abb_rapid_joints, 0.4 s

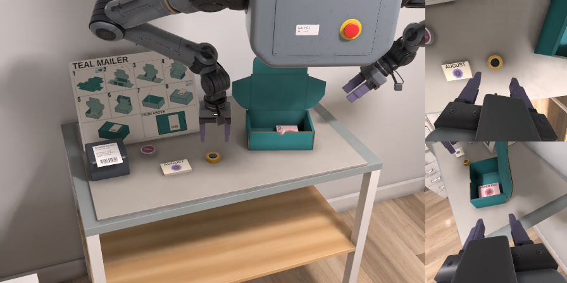R joints 75 65 -122 102 -20 23 37, 383 -234 176, 3 71 -71, 100 -4 0, 55. L joints 52 56 -110 127 -48 -53 142, 224 226 115, 14 0 -99, -4 -100 0, 65. Torso joints 686. Base. Camera -1184 290 1016, 84 -3 -55, -4 -100 0
T_ROB_R: MoveAbsJ [74.9,65.0,-121.7,101.7,-20.0,22.5,36.8], vmax, fine, tool0;
T_ROB_R: g_MoveTo 55.4;
T_ROB_L: MoveAbsJ [52.0,56.1,-109.6,126.6,-48.3,-52.6,141.7], vmax, fine, tool0;
T_ROB_L: g_MoveTo 64.8;
Set_torso [686.3];
Set_base [0.0,0.0,0.0];

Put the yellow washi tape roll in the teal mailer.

T_ROB_L: MoveAbsJ [51.2,56.8,-110.2,125.3,-44.7,-52.2,138.1], vmax, fine, tool0;
